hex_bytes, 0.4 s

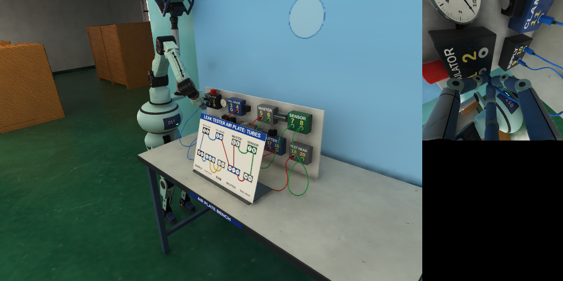R -75 479 1578, 29 61 73, -76 61 -21, 7, tips 0 -18 146, 8 1 142, -8 1 142. Base. Camera 738, -3 41 91, 100 7 0

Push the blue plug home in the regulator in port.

80A78C894800800800E278008008008008008008008008008007FC7FE
